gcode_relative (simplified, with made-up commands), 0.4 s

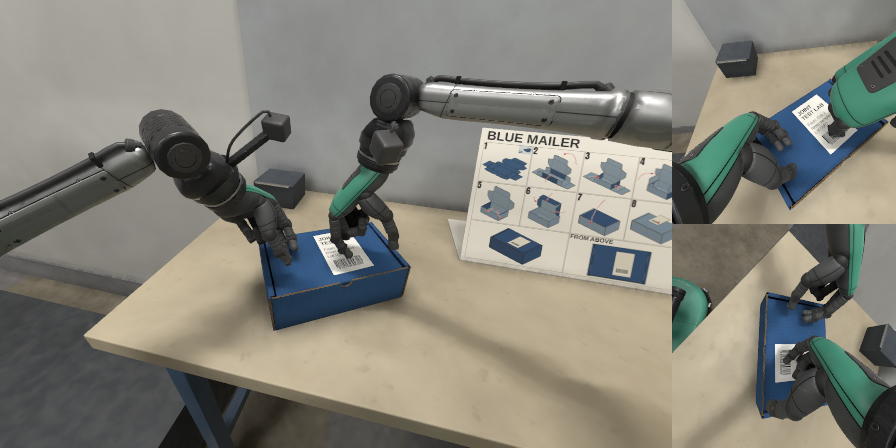R 549 -137 122, -15 -41 -90, 34 83 -43, 41, tips 15 8 124, 15 85 125, 6 44 74, -10 41 66, -22 39 59. L 568 -4 109, -25 -42 -87, -97 9 24, 27, tips 15 -26 124, 24 -68 125, 6 -68 126, -10 -41 66, -22 -39 59. Base. Camera 223 -16 379, 83 -16 -53, -16 -99 5

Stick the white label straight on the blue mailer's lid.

T1 G91 G1 X1.0 Y-40.6 Z22.9 A0.0 B0.0 C0.0 S54.1
T1 M100 (thumb) -0.1 -9.1 0.0
T1 M100 (index) -0.5 10.6 0.0
T2 G91 G1 X-21.8 Y21.0 Z22.9 A0.0 B0.0 C0.0 S48.9
T2 M100 (thumb) 0.0 13.5 -0.3
T2 M100 (index) 0.0 -13.9 0.0
T2 M100 (middle) 0.1 -14.0 0.2
